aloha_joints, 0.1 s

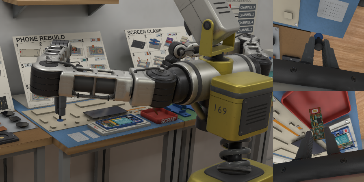R joints 98 51 -98 118 -84 61 -4, 414 -104 76, 14 39 -91, -94 34 0, 25. L joints 100 65 -94 106 96 -93 -51, 422 307 94, 0 0 -100, -100 4 0, 16. Torso joints 348. Base. Camera -825 1048 602, 73 -62 -28, -64 -77 6
[1.748, 1.131, -1.645, 1.854, 1.667, -1.628, -0.892, 0.15, 1.714, 0.890, -1.718, 2.058, -1.474, 1.067, -0.073, 0.23, 0.348, 0.000, 0.000, 0.000]

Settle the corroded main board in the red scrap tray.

[1.752, 1.130, -1.643, 1.852, 1.669, -1.633, -0.892, 0.00, 1.638, 1.077, -1.721, 2.151, -1.513, 0.793, -0.121, 0.17, 0.346, 0.000, 0.000, 0.000]
